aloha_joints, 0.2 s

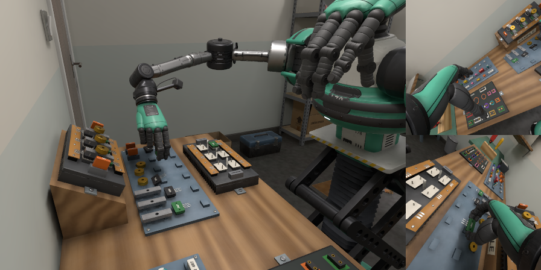R joints 102 39 -102 67 132 -68 -73, 589 -159 65, 0 1 -100, 0 100 1, 32, tips 15 23 124, 24 69 126, 6 70 125, -10 41 57, -22 41 52. L joints 128 71 -78 121 90 -95 50, 432 243 318, 0 0 -100, -100 0 0, 96, tips 15 12 123, 21 -106 124, 4 -106 125, -13 -107 122, -28 -104 102. Torso joints 222. Base. Camera 736 500 387, -36 -85 -38, -92 39 0
[2.228, 1.243, -1.370, 2.117, 1.569, -1.653, 0.870, 1.00, 0.015, 0.012, 0.123, 0.021, -0.106, 0.124, 0.004, -0.106, 0.125, -0.013, -0.107, 0.122, -0.028, -0.104, 0.102, 1.788, 0.688, -1.775, 1.162, 2.310, -1.185, -1.274, 0.33, 0.015, 0.023, 0.124, 0.024, 0.069, 0.126, 0.006, 0.070, 0.125, -0.010, 0.041, 0.057, -0.022, 0.041, 0.052, 0.222, 0.000, 0.000, 0.000]

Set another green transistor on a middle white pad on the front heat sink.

[2.227, 1.243, -1.371, 2.119, 1.568, -1.652, 0.872, 1.00, 0.015, 0.012, 0.123, 0.021, -0.106, 0.124, 0.004, -0.106, 0.125, -0.013, -0.107, 0.122, -0.028, -0.104, 0.102, 1.867, 0.841, -1.808, 1.467, 2.269, -1.110, -1.128, 0.18, 0.016, 0.034, 0.122, 0.023, 0.064, 0.124, 0.007, 0.065, 0.124, -0.010, 0.041, 0.057, -0.021, 0.041, 0.052, 0.222, 0.000, 0.000, 0.000]
